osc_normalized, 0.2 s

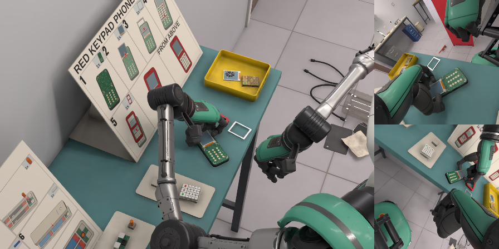R 314 48 11, -25 -13 -96, 86 44 -28, 0, tips 21 44 80, 17 48 125, 6 44 74, -10 40 66, -22 38 60. L 505 110 5, -4 3 -100, 12 99 2, 19, tips 17 -23 107, 17 -70 108, 6 -45 63, -10 -42 56, -22 -42 51. Base. Camera -148 690 1164, 49 -39 -78, -60 -80 2

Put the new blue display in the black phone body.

[0.000, 0.000, 0.000, 0.000, 0.000, 0.000, 1.00, 0.000, 0.000, 0.000, 0.000, 0.000, 0.000, 0.000, 0.000, 0.000, 0.000, 0.000, 0.000, 0.000, 0.000, 0.000, 0.001, -0.001, 0.008, 0.000, 0.000, 0.000, 0.66, 0.000, 0.037, 0.018, -0.007, -0.038, 0.015, 0.000, 0.000, 0.000, 0.000, 0.000, 0.000, 0.000, 0.000, 0.000, 0.000, 0.000, 0.000]
